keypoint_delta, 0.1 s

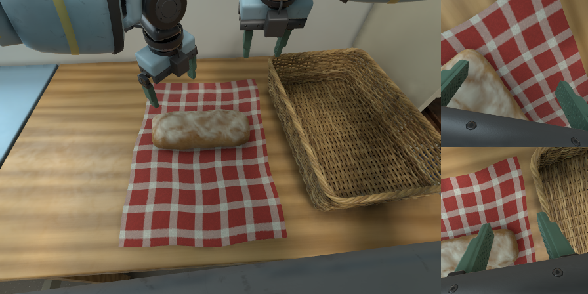R 88 262 424, -1 96 28, 100 -1 5, 56. L -112 347 408, -7 98 17, 66 -8 75, 110. Base. Camera 440, 0 83 56, 100 0 0

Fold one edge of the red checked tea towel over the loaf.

R479532537502497514502496511 L476502518526496491477496549 B500500500
